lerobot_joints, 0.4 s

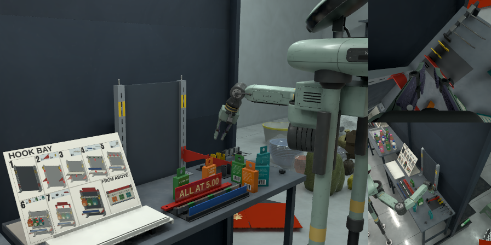R joints 76 99 -85 100 -91 69 -108, 794 -223 176, 44 0 -90, -65 -69 -32, 20. Torso joints 616. Base. Camera -334 1077 575, 71 -67 -19, -69 -73 0
{"j1.pos": 76.3, "j2.pos": 99.4, "j3.pos": -85.4, "j4.pos": 99.6, "j5.pos": -90.9, "j6.pos": 69.2, "j7.pos": -108.1, "grip.pos": 17, "t1.pos": 616.4, "forward.pos": 0.0, "left.pos": 0.0, "turn_left.pos": 0.0}

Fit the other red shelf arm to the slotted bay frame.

{"j1.pos": 74.9, "j2.pos": 96.6, "j3.pos": -90.7, "j4.pos": 100.4, "j5.pos": -95.2, "j6.pos": 65.3, "j7.pos": -143.3, "grip.pos": 17, "t1.pos": 616.4, "forward.pos": 0.1, "left.pos": 0.1, "turn_left.pos": 0.0}
